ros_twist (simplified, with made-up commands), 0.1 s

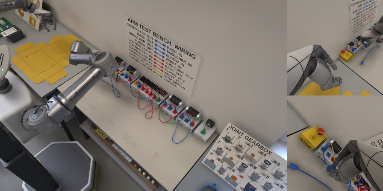R 617 64 953, 0 -25 -97, 100 6 -2, 2, tips 17 38 133, 17 63 135, 7 49 68, -11 47 60. L 522 419 1123, -13 -32 -94, -93 37 0, 12, tips 15 -31 134, 16 -71 135, 7 -47 80, -11 -43 71. Base. Camera 13 -914 2058, 44 42 -79, 69 -73 0

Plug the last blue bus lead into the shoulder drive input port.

right_twist: {linear: {x: 0.073, y: -0.084, z: 0.012}, angular: {x: -0.70, y: -0.05, z: -0.06}}
right_gripper: {position: 0.000}
right_thumb: {thumb_x: 0.000, thumb_y: 0.000, thumb_z: 0.000}
right_index: {index_x: 0.000, index_y: 0.000, index_z: 0.000}
right_middle: {middle_x: 0.000, middle_y: 0.000, middle_z: 0.000}
right_ring: {ring_x: 0.000, ring_y: 0.000, ring_z: 0.000}
left_twist: {linear: {x: 0.000, y: 0.000, z: 0.000}, angular: {x: 0.00, y: 0.00, z: 0.00}}
left_gripper: {position: 0.012}
left_thumb: {thumb_x: 0.000, thumb_y: 0.000, thumb_z: 0.000}
left_index: {index_x: 0.000, index_y: 0.000, index_z: 0.000}
left_middle: {middle_x: 0.000, middle_y: 0.000, middle_z: 0.000}
left_ring: {ring_x: 0.000, ring_y: 0.000, ring_z: 0.000}
cmd_vel: {linear: {x: 0.000, y: 0.000}, angular: {z: 0.00}}
